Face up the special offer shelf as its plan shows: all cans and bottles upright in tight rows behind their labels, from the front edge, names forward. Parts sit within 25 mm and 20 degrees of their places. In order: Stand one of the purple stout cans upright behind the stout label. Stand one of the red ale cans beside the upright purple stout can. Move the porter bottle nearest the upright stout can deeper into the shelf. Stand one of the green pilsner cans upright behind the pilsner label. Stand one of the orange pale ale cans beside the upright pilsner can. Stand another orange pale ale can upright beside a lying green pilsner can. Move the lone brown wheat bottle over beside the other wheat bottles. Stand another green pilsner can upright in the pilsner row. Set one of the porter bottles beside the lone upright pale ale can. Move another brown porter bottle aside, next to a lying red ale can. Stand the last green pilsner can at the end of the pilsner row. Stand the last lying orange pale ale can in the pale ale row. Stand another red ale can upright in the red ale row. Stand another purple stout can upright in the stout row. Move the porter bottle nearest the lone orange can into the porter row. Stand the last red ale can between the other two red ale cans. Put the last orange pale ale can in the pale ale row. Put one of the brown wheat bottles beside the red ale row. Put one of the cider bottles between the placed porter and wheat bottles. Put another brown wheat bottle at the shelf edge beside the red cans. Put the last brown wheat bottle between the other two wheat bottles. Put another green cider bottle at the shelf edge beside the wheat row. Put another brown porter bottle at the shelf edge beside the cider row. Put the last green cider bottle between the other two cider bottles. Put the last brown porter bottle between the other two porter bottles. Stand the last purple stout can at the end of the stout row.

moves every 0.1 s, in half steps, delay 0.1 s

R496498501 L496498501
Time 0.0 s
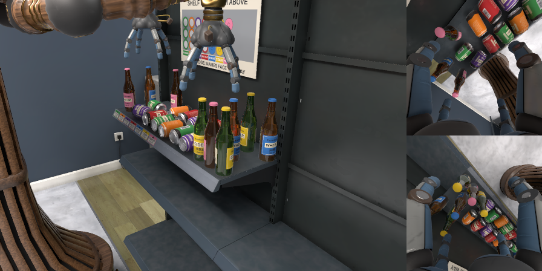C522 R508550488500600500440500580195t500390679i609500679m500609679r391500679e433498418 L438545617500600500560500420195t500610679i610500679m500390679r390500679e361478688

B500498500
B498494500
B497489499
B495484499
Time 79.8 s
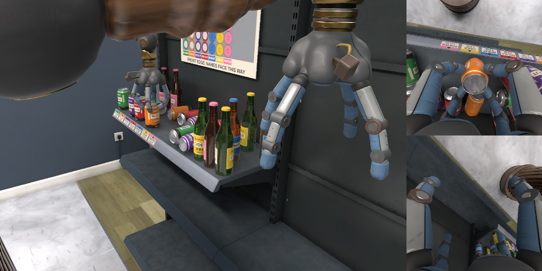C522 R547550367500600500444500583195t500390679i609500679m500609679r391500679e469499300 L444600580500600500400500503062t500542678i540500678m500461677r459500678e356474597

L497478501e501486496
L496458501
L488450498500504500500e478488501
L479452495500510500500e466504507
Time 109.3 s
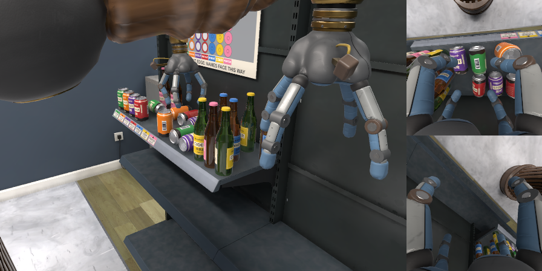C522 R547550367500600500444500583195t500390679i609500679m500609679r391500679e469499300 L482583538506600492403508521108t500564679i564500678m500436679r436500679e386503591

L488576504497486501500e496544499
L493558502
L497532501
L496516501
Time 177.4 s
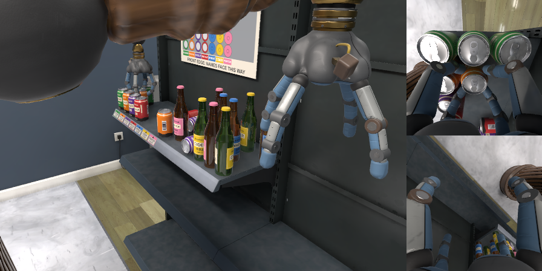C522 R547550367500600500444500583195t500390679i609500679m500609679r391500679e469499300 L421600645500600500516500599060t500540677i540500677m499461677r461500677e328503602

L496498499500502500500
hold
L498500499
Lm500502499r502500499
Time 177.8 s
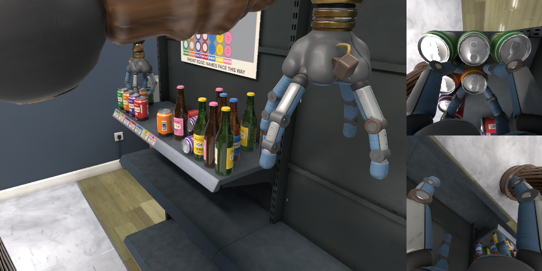C522 R547550367500600500444500583195t500390679i609500679m500609679r391500679e469500300 L421600645500600500517500599064t500543677i542500678m499459678r458500678e328503602

Li498500499
Lt500498499r502500499
L497498497r503499499
Lm501502499
hold
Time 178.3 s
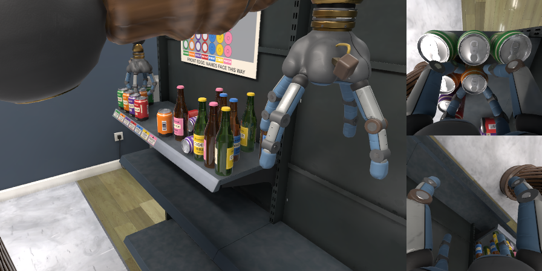C522 R547550367500600500444500583195t500390679i609500679m500609679r391500679e469500300 L421600644500600500517500599063t500542677i542500678m499459677r459500677e328503602

Lt500498499i497500499m501503499
Lr503500499
L498484499t500503500i503500500m500497500r497500500
L499450497t500513501i513500501m500487501r488500501
L502420494t500522501i522500501m500477501r478500501e503458499
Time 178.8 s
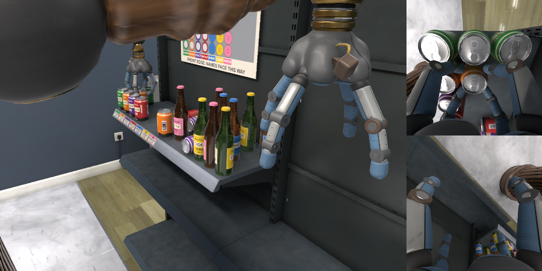C522 R547550367500600500444500583195t500390679i609500679m500609679r391500679e469500300 L421599644500600500517500599064t500543677i542500678m500459677r459500677e328502602

L514412484499498497500t500518501e511454499
L534426469495498496500t500509501m500488501r488500501
L553462457491498495500i504500500
L571492442490498492500e546514503
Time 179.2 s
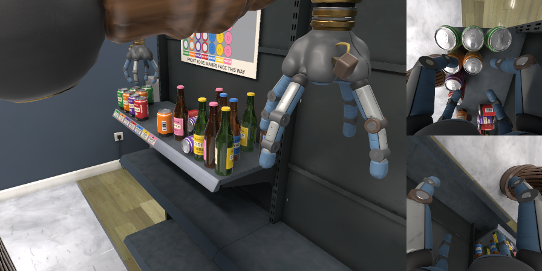C522 R547550367500600500444500583195t500390679i609500679m500609679r391500679e469499300 L425581641502600499516501599106t500564678i563500679m500438678r438500678e328493602

L588502429488498492500r499500500e559516501
L600500418487498489500e563522501
L604498413485496488500e570524499
L605500411485496488500e573526496
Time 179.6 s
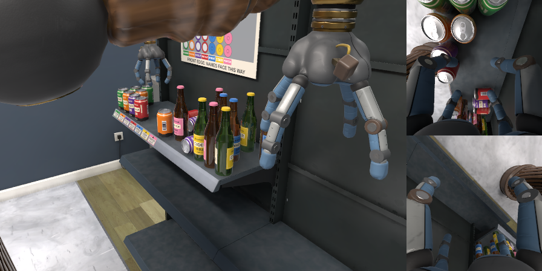C522 R547550367500600500444500583195t500390679i609500679m500609679r391500679e469500300 L444580625508599490515509599107t500564679i564500679m500437679r437500679e339496602

L605510411485496488500e577536493
Re507504505 L598524418487496487500e571542491
L586554428487498489500e568554487
Re505494504 L571572442489498490500
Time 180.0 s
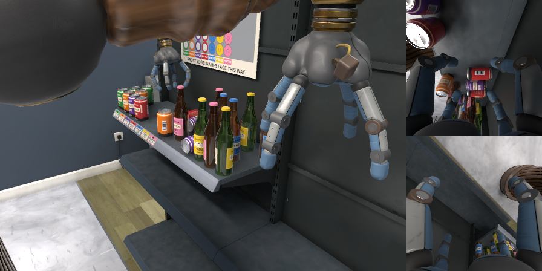C522 R547550367500600500444500583195t500390679i609500679m500609679r391500679e469500300 L468583606516597480513518598107t500564679i564500679m500437679r436500679e354503601

L551580456492498493500
L533564473496498494500
L513538486
L501514496
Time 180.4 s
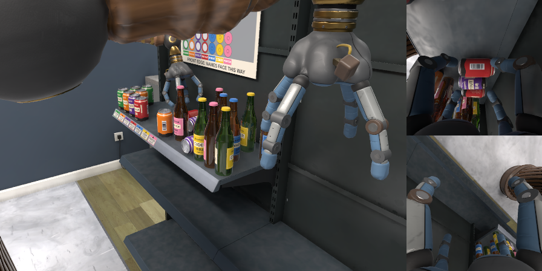C522 R547550367500600500444500583195t500390679i609500679m500609679r391500679e469499300 L482599595520594473513524596107t500563679i564500679m500437679r436500679e365515598

L496502499
hold
hold
hold
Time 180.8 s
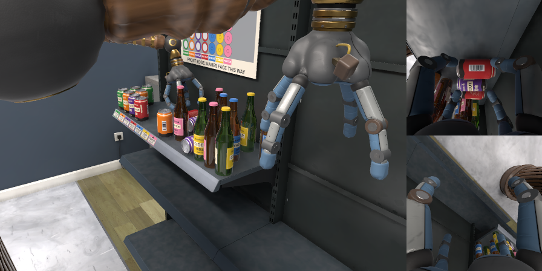C522 R547550366500600500444500583195t500390679i609500679m500609679r391500679e469499300 L482600594521594474512524596107t500564679i564500679m500437679r436500679e365516598

hold
hold
L495498502
hold
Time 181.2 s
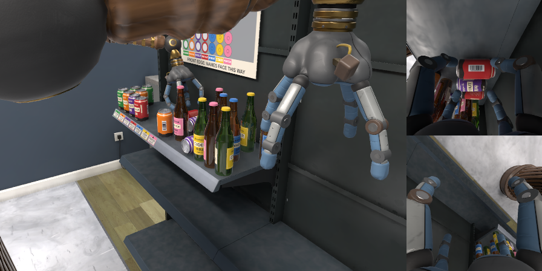C522 R547550367500600500444500583195t500390679i609500679m500609679r391500679e469499300 L483601594521594474512524596107t500564679i564500679m500437679r436500679e365516598

hold
hold
L501514496
L505530491
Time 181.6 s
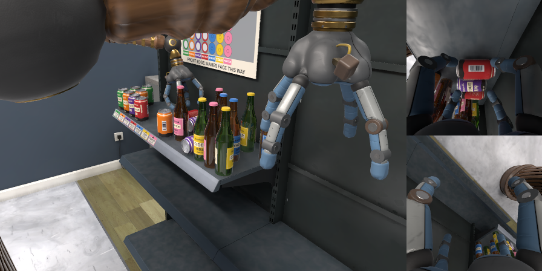C522 R547550367500600500444500583195t500390679i609500679m500609679r391500679e469499300 L482601595521594474512524596107t500564679i564500679m500437679r436500679e365516598

L509548486e523526489
L512560485t500497500i497500500m500503500r503500500e528530486
L509552486t500492500i492500500m500508500r508500500e524530487
L506536487t500495500i495500500m500505500r505500500e517524489
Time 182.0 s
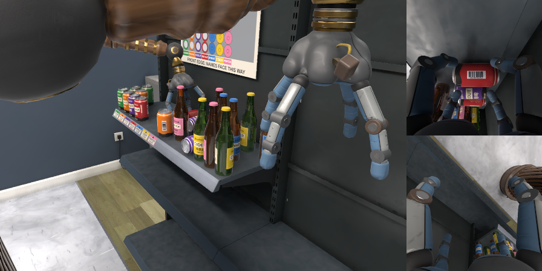C522 R547550367500600500444500583195t500390679i609500679m500609679r391500679e469499300 L485611592521594474513524596106t500563679i563500679m500437679r437500679e368521596

L499516496t500495500i495500500m500505500r505500500e513512494
L496504501t500501500i495500500m501499500r500501500
L496500501i500499500m501499500
Lt500496499i496499499m501506499r506501499
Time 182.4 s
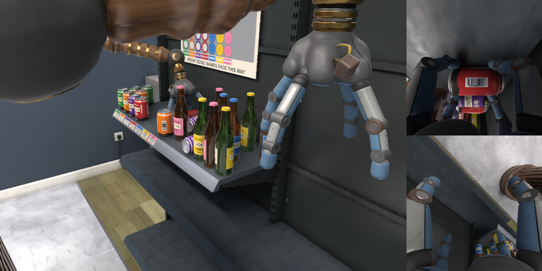C522 R547550367500600500444500583195t500390679i609500679m500609679r391500679e469499300 L486616590521594474512524596097t500558679i557501679m499441679r441499679e370524595

Lt500491498i490499497m501513497r513501497
Lt500488497i485499496m501517496r517501496
hold
Lt500490498i486498497m502513497
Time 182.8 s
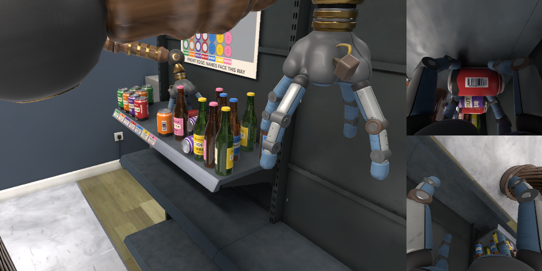C522 R547550367500600500444500583195t500390679i609500679m500609679r391500679e469499300 L486616590521594474512524596092t500556678i555502678m498445678r444498678e370524595

Lm503512497r513504497
L496492501
L496462501501500498500i488496497m504512497r513505497
L494424500501500496500e488462511
L484394497505500491500e464442519
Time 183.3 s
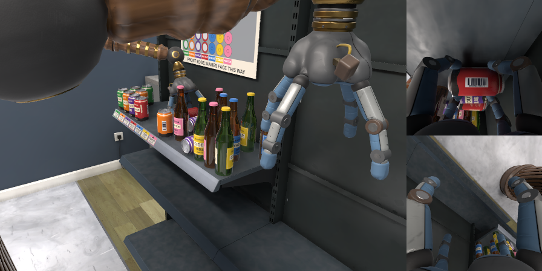C522 R547550367500600500444500583195t500390679i609500679m500609679r391500679e469499300 L486611591522594474512523596091t500556678i554502678m498445678r445498678e369523596

L477388494511498487500e446440522
L468422493515498482500i488495498m505512498r513506498e434456520
L467466493518498479500e433476515
L465492492519498477500r513507497e428492511
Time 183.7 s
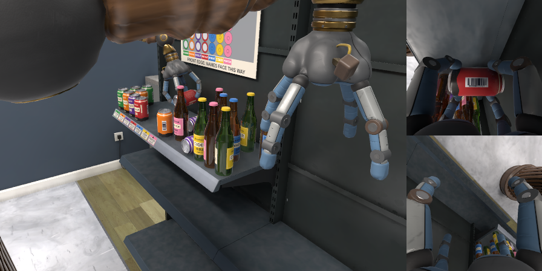C522 R547550366500600500444500583195t500390679i609500679m500609679r391500679e468499300 L481592589533593484513512598091t500556678i554502678m498445678r445498678e356510600

L463498491519498475500e432496508
L461500491521498476500i487494497m505512497r512508497
L457500489523496476500
L460498488523496476500
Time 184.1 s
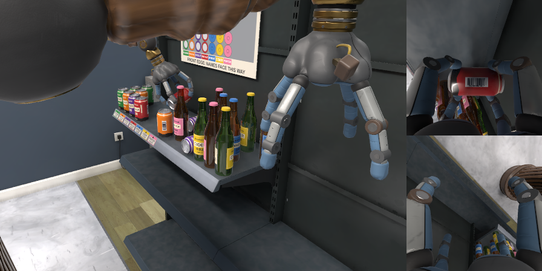C522 R547550367500600500444500583195t500390679i609500679m500609679r391500679e469499300 L474592588550587501512493599091t500556678i555502678m498445678r445498678e340508602

L462500487523498476500
L463500489522498478500i487493497m506512497r512509497
L463500491522496478500
L465500492522494478500
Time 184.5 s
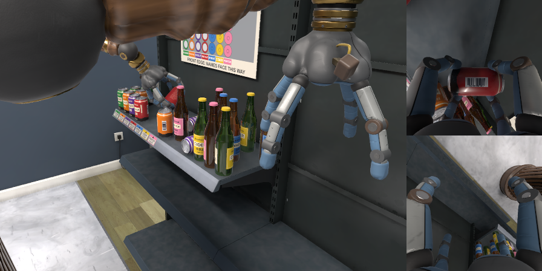C522 R547550367500600500444500583195t500390679i609500679m500609679r391500679e469499300 L467592586564575517506473596091t500556678i555502678m498445678r445498678e324516601

L465502490524494479500m507512497r512510497
L463502489525494477500
L463500491525494477500
L461500491527494478500
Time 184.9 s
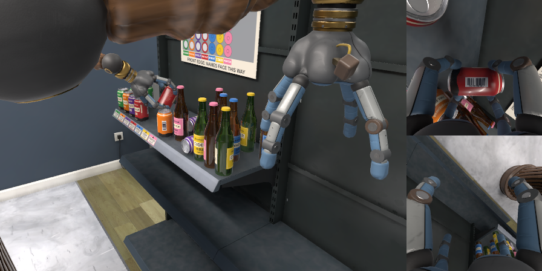C522 R547550367500600500444500583195t500390679i609500679m500609679r391500679e469499300 L460592585574559532496456590091t500556678i555502678m498445678r445498678e310536595

L461502491529492478500
L465504490526492479500i486492497m508512497
L467508491524492481500
L468522493523492483500
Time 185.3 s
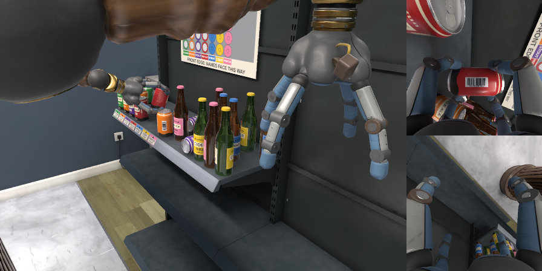C522 R547550367500600500444500583195t500390679i609500679m500609679r391500679e469499300 L452592583580539546484440579091t500556678i555502678m498445678r445498678e297556582

L471536492520494484500i487492497
L477548494517494487500
L482550496514496490500e485546446
L488534498509498493500e496516480
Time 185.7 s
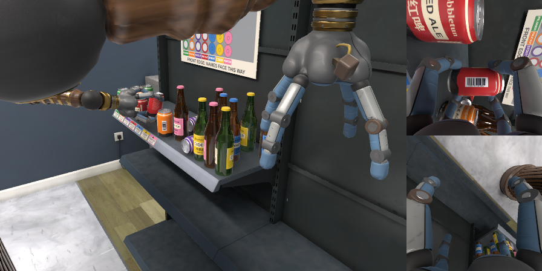C522 R547550367500600500444500583195t500390679i609500679m500609679r391500679e469499300 L447601582581523554473432568091t500556678i555502679m499445679r445498678e289573565

L492516499e505496504
Le507492511
hold
hold
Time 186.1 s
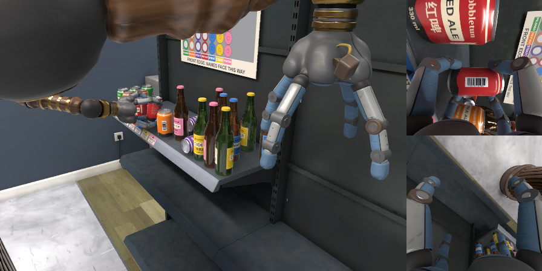C522 R547550367500600500444500583195t500390679i609500679m500609679r391500679e469499300 L446604582581519555471431566091t500556678i555502679m499445679r445498678e288574563

Li487491496m509512497r511510497
L496500499
L496508499
L496518499499498497500
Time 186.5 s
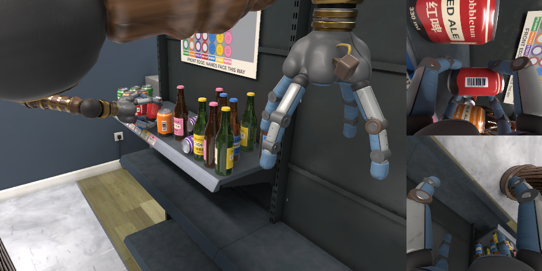C522 R547550367500600500444500583195t500390679i609500679m500609679r391500679e469499300 L446605581581519555471431566091t500556678i555501678m499445679r445498678e288574563

L494522500e505506498
L494520500t500493498i490496498m504509498r508507498e506496508
L496512499498500499500t500498499i497498499m502503499r503503499e506496508
Lt500501500i501500500m500499500r499500500e503498503
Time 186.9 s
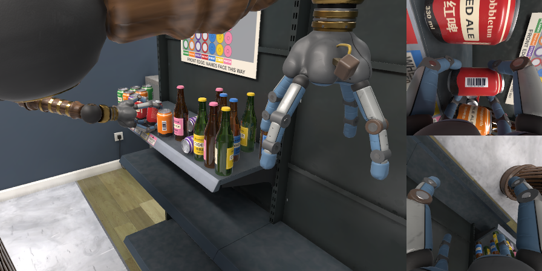C522 R547550367500600500444500583195t500390679i609500679m500609679r391500679e469499300 L446609581581519556470432566091t500556678i555502678m498445679r445498678e289575562

Lt500501500
Lt500502500i502499500m500499500r498501500
Lt500502500i502499500m500498500r498502500
Lt500502500r498502500
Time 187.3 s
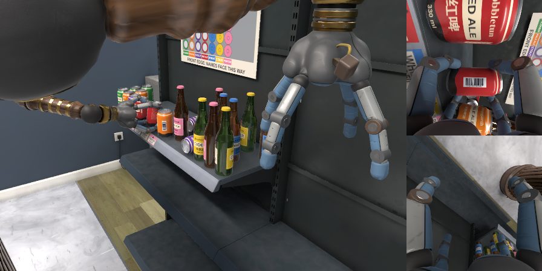C522 R547550367500600500444500583195t500390679i609500679m500609679r391500679e469499300 L446609581581519556470432567096t500558678i557502678m498442679r443497678e289575563

hold
Lt500503500i503500500m501497500r497501500
L497498501t500505500i505499500m501495500r495501500
L496494501i505499500
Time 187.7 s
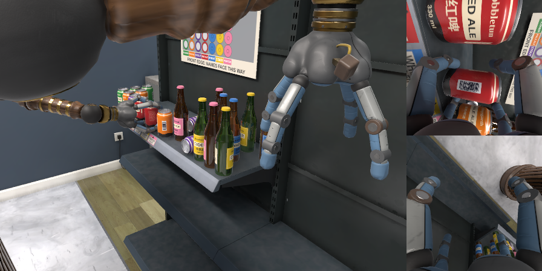C522 R547550367500600500444500583195t500390679i609500679m500609679r391500679e469499300 L446609581581519556470432567101t500560678i559501678m499440679r441499678e289575563

L496490501496500505500i505499500m501497500
L496490501492500510500r498501500
L497490501488500517500i501500500
L497488501483500526500
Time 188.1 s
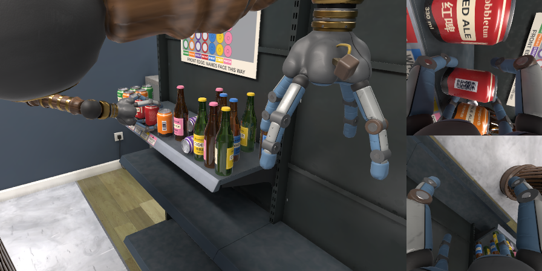C522 R547550367500600500444500583195t500390679i609500679m500609679r391500679e469499300 L445608581579526555474433569107t500564678i564500678m500437679r437500678e289572566

L498486499478500533500
L498484499475500536500
L498484499474502538500
L496484499474502540500
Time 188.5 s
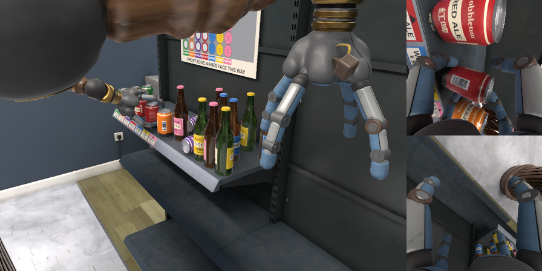C522 R547550367500600500444500583195t500390679i609500679m500609679r391500679e469499300 L445606581570553548489441580108t500564678i564500678m500437679r436500678e298556582

L497484501474500540500t500495500i495500500m500505500r505500500e573402563
L499484502474500540500t500489500i489500500m500511500r511500500e573408553
L499484502474500540500t500489500i488500500m500512500r511500500e569438534
L499482502470498543500t500489500i489500500m500511500r511500500e566478518
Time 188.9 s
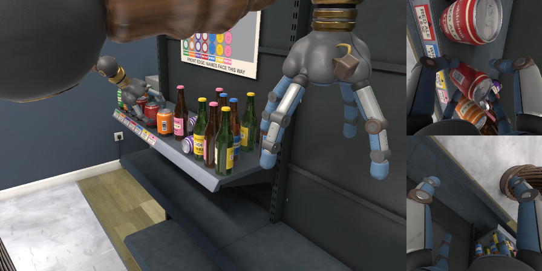C522 R547550367500600500444500583195t500390679i609500679m500609679r391500679e469499300 L444604581550579535505457590094t500556678i558500679m500443679r443500679e312535595

L499484502468498544500t500498500i497500500m500504500r503500500e574478517
L499486502468494544500t500500501i499500500
L501486503470490543500t500500501i500499500m500501500r501500500
L501486503473486535500t500495499i493500499m500507499r507500499
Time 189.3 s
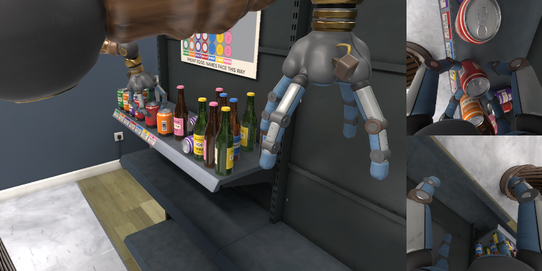C522 R547550367500600500444500583195t500390679i609500679m500609679r391500679e469499300 L443601580521597515512482598083t500552679i552500678m500450679r448500679e327528599

L499490504478480528500t500497499i499500500m500502500r501500500
L497494503483480519500t500497500i498500500m500502500r502500500
L497496501490482509500t500495499i494500498m500506498r506500498
L496498501496488505500t500499500i498500500m500501500r502500500
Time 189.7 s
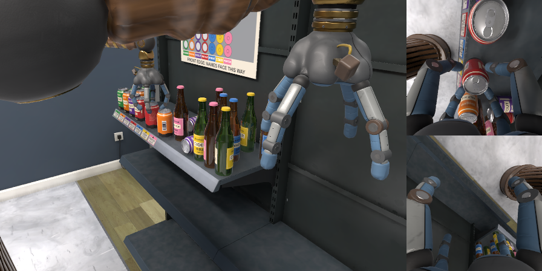C522 R547550367500600500444500583195t500390679i609500679m500609679r391500679e469499300 L443600580501600501500499600075t500547679i549500678m500453678r452500678e339525600

Lt500502501i501500501m500498501r499500501
Lt500503501
Lr498500501
Lr499500500
hold
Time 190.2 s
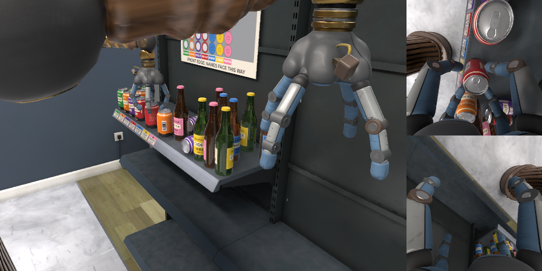C522 R547550367500600500444500583195t500390679i609500679m500609679r391500679e469499300 L443600579500600500496500600076t500548679i548500679m500452679r452500679e341525600

Lt500497500i497500500m500503500r503500500
L501500503t500497499i495500499m500505499r505500499
L505500504t500490497i485500496m500515495r515500496
L503498503t500496500i496500500m500504500r503500500
L500498500t500497501i498500501m500498501r498500501
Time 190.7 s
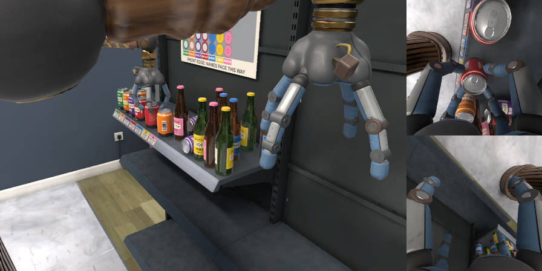C522 R547550367500600500444500583195t500390679i609500679m500609679r391500679e469499300 L444600580500600500496500600063t500542677i541500677m500459677r458500677e341525600

Lt500496498i491500497m500509497r509500497
Lt500484493i474500488m500527488r526500489
Lt500474486i461500478m500540478r539500479
L497494501t500474487i461500479m500538480r538499480
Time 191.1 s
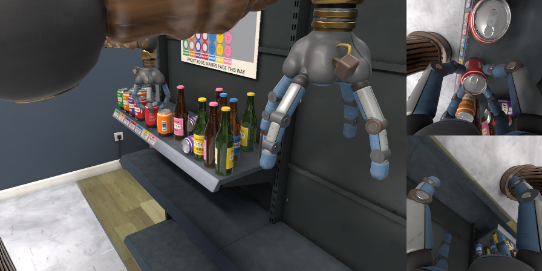C522 R547550367500600500444500583195t500390679i609500679m500609679r391500679e469499300 L444600580500600500496500600060t500540677i540500677m500461677r460501677e342525600

L497478501
L496458501m501537480
L497450503500494500500e502472505
L497450508500486500500e507470505
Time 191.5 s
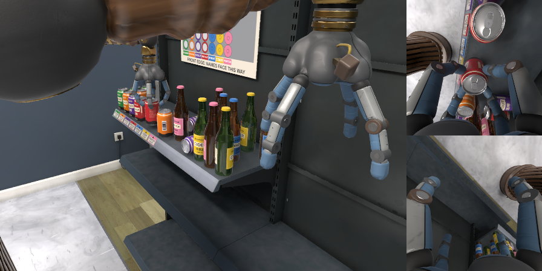C522 R547550367500600500444500583195t500390679i609500679m500609679r391500679e469499300 L444594580500600500496500600059t500540677i539500677m500461677r460501677e342523601

L501468515500472500500
L503490522500460500500
L504498531500446500500
L506498538500432500500e507508498
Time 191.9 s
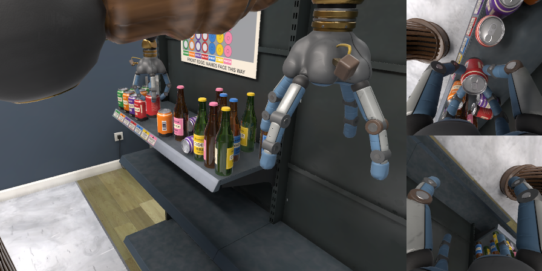C522 R547550367500600500444500583195t500390679i609500679m500609679r391500679e469499300 L445589584500600500471500596059t500540677i539500677m500461677r460500677e342520601

L508498545500416500500e511508498
L508496549500406500500e511510498
L509496554501398498500e511510498
L512496557503394499500e516510497
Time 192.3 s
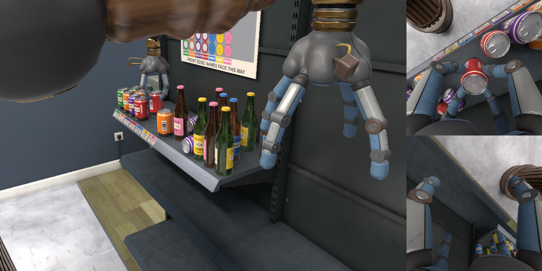C522 R547550367500600500444500583195t500390679i609500679m500609679r391500679e469499300 L448589594500600499417500556059t500540677i539500677m500461677r460500677e343522601

L512498557500394500500m502537481e518512496
L510498556500394500500e523512495
L510496556502394501500e523510495
L510496556503394499500e523508495
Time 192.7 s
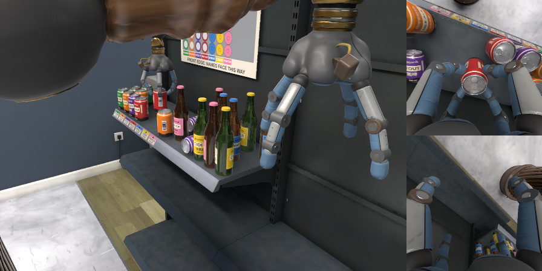C522 R547550367500600500444500583195t500390679i609500679m500609679r391500679e469499300 L451589607499600499403499476059t500540677i539500677m500461677r460500677e346525600

L510496552501400498500e525506496
L509496548501410498500e525506496
L507498541503422499500e523506495
L505498534503436499500e523506495
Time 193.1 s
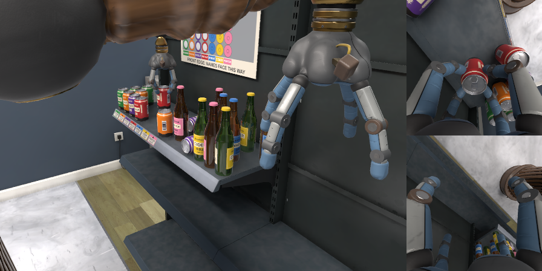C522 R547550367500600500444500583195t500390679i609500679m500609679r391500679e469499300 L454589619500600499445499417059t500540677i539500677m500461677r460500677e351526599

L504500527500452500500e518502496
L500510519500466500500e514504496
L499528510503480499500e510514495
L499542504503490499500e509524493
